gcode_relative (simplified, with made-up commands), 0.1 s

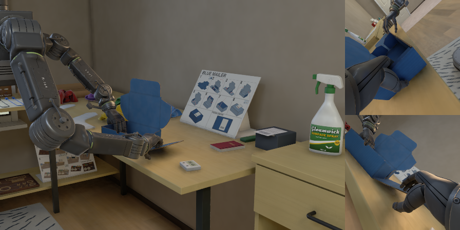R 494 -227 36, 52 38 -77, 62 45 64, 40, tips 13 13 104, 18 66 105, 3 65 105, -10 66 102, -23 68 92. L 502 99 21, 0 0 -100, -15 99 0, 3, tips 13 -32 103, 17 -48 105, 4 -47 104, -10 -47 101, -23 -73 92. Base. Camera -226 -1433 478, 55 81 -21, 83 -56 0

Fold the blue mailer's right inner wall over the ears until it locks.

T1 G91 G1 X9.3 Y1.3 Z0.0 A0.0 B0.0 C0.0 S40.1
T2 G91 G1 X0.0 Y0.0 Z0.0 A0.0 B0.0 C0.0 S0.0
T2 M100 (thumb) -1.0 1.6 0.2
T2 M100 (index) -0.6 -1.0 0.7
